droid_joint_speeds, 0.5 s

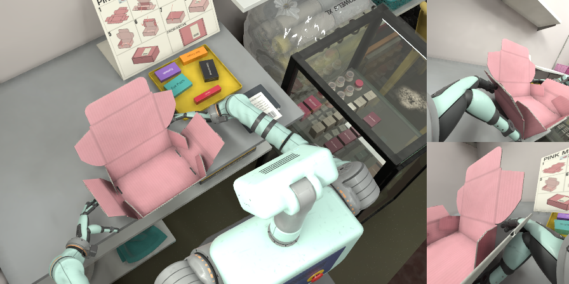R joints 36 20 -22 70 106 -65 15, 521 -30 901, -34 77 -55, 90 44 6, 81, tips 13 -21 97, 18 100 98, 3 100 99. L joints -12 32 17 112 116 -68 24, 369 293 947, 8 -89 -44, -99 -5 -9, 81, tips 13 11 103, 17 -90 104, 4 -90 105. Torso joints 301. Base. Camera -184 380 2340, 39 -30 -87, -50 -86 7

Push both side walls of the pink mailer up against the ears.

[0.24, -0.11, -0.02, -0.46, 0.38, -0.39, -0.12, 0.00, 0.000, -0.003, -0.002, 0.000, 0.000, -0.002, 0.000, 0.004, 0.000, -0.03, -0.27, -0.12, 0.32, -0.47, 0.17, -0.32, 0.00, 0.000, 0.007, -0.003, 0.002, -0.012, -0.010, 0.000, 0.001, 0.001, 0.000, 0.000, 0.000, 0.000]
